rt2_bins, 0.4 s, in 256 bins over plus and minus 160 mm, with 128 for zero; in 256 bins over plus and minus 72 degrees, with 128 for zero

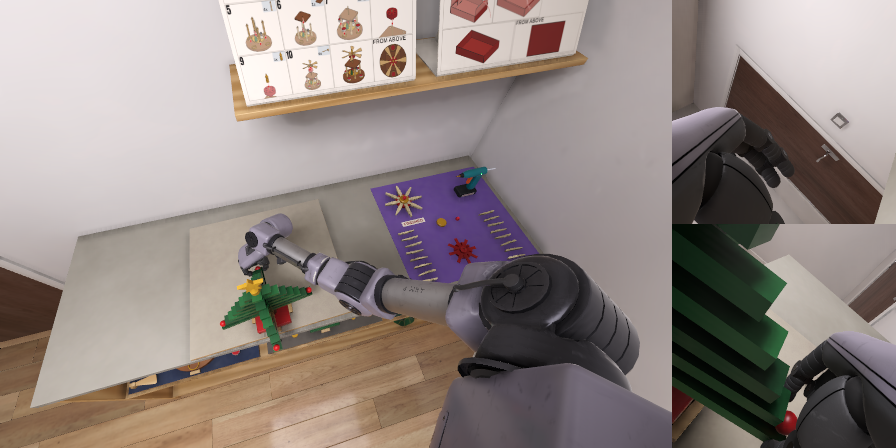R 597 -233 99, 0 0 -100, 66 75 0, 13, tips 15 25 124, 22 62 125, 5 45 63, -12 43 56, -28 40 51. L 477 295 395, 69 8 -72, -73 12 -67, 42, tips 15 -18 124, 23 -76 125, 5 -75 125, -13 -76 122, -34 -76 109. Base. Head -60 58. Camera 194 -60 944, 27 -46 -84, -87 -50 0

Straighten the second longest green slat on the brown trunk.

0 128 128 128 128 128 128 194 127 117 129 129 137 129 128 128 129 128 127 129 128 127 129 128 128 128 128 128 128 143 128 128 128 128 128 128 128 128 128 128 128 128 128 128 128 128 128 128 128 128
